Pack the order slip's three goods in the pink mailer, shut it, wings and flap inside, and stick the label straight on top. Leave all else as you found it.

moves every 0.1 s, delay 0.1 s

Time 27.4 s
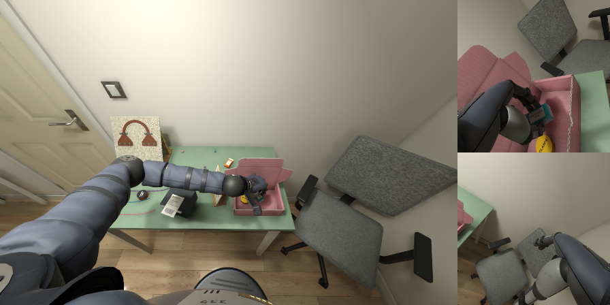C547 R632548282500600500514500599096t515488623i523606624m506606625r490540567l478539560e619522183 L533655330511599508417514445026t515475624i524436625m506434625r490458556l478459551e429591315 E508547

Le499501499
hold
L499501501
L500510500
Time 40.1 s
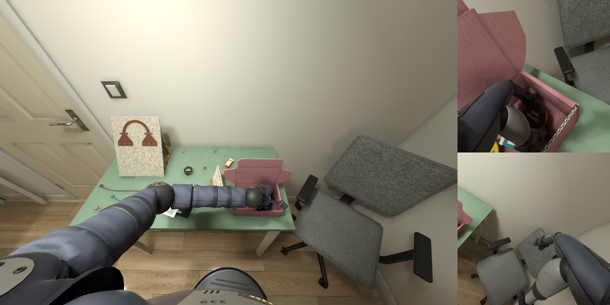C547 R632548282500600500514500599096t515488623i523606624m506606625r490540567l478539560e619523183 L548674330522597489456500410041t515483625i524428626m507426626r490457556l478458551e447609304 E508547

Lt500503500i500497500m500497500
Lt500504500i500496500m500496500
Lt500505500i500491500m500493500r500502504l500502503
Lt500503500r500501503l500501503
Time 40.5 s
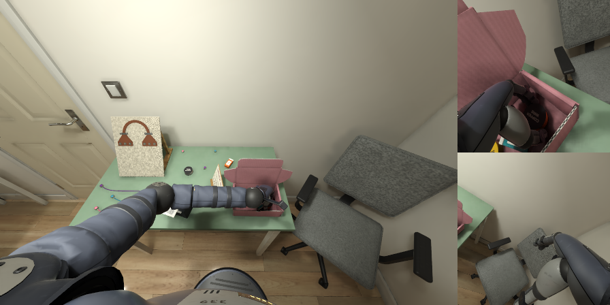C547 R632548282500600500514500599096t515488623i523606624m506606625r490540567l478539560e619523183 L548674330523597489457500410052t515488624i524422626m507421626r490457557l478459551e447609304 E508547

Lr500502506l501502506
R499502501t500504501i500493501m500496500 L500498500r500501504l501500504
R493511508500500502500t500512501i500485501m500488500 L500487500r500500504l500500503
R487522516501501504500i500486500m500488500 L500474500t500495500i500503500m500505500r500501504l500501503e496489510
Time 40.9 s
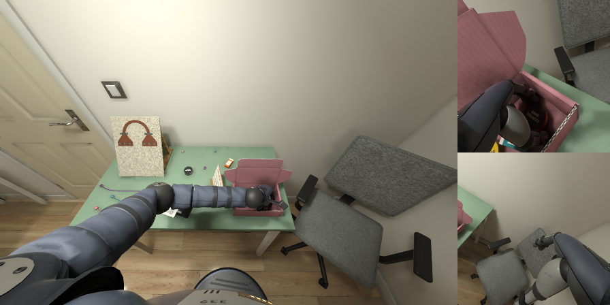C547 R631550284499600500514500599091t515493624i523597626m506601625r490540567l478539560e620523184 L548672330523597489457500410057t515489624i524418626m507418626r490459563l478460557e447609305 E508547

R483532523501501507500t500513500i501489500m500488500 L500465500t500488500i500511500m500513500e495485513
R480538527501501508500t500512500i501488500m500488500 L497462499500499500500t500488500i500512500l501501502e493487511
R478541529502502509500t500513500i500487500m500488500 L486463496500494497500t500496500i500506499m500507499e481494504
R478540528503502510500t500513500i500488500m501488500 L473466491500488493500t500497500i500504500e468501496
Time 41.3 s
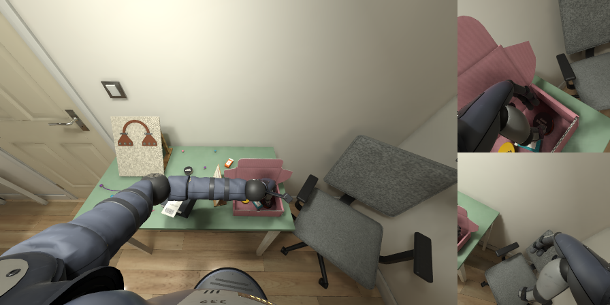C547 R623563293489599502515500599062t515507624i524582625m506586625r490540567l478539560e623524188 L546657330524597490458501409035t515478625i524428626m507430626r490460566l479461560e444604308 E508547

R477539528503502510500t500511500i500489500m501488500 L463471488500486491500i500503499m500502499e460505490
R477539528503502510500t500510500i500495500m500489500 L458474489500486490500t501494499i500505499m500504499r500500498l500499498e457505487
R478540528503502510500t500504500i500496500m500495500 L456478491500486491500t500498500i500501500m500500501r500500501l500499500e455504484
R479541529503503511500t500503500m500496500 L454481494500486491500i500499501m500498501r500500501l500500501e455501481
